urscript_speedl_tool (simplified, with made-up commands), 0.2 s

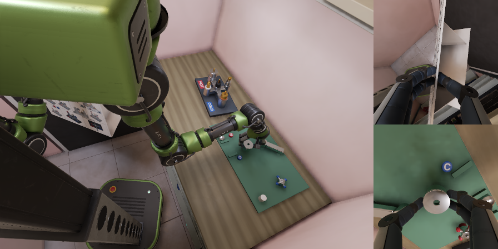R 369 763 416, -1 100 0, -99 -1 17, 41, tips 0 -29 145, 12 29 146, -12 29 147. L -517 599 605, -29 96 -2, 37 13 92, 0, tips 0 7 144, 12 -6 146, -12 -7 146. Base. Camera 1671, 7 82 56, 100 -8 0

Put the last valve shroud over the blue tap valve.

right: speedl(in_tool([-0.155, 0.042, -0.130, 0.04, 0.03, 0.09]), a=5)
right: rq_move(202)
right: set_thumb([0.000, 0.000, 0.000])
right: set_index([0.000, 0.000, 0.000])
right: set_middle([0.000, 0.000, 0.000])
left: speedl(in_tool([0.000, 0.000, 0.000, 0.00, 0.00, 0.00]), a=5)
left: rq_move(255)
left: set_thumb([0.000, 0.000, 0.000])
left: set_index([0.000, 0.000, 0.000])
left: set_middle([0.000, 0.000, 0.000])
set_base([0.000, 0.000, 0.00])
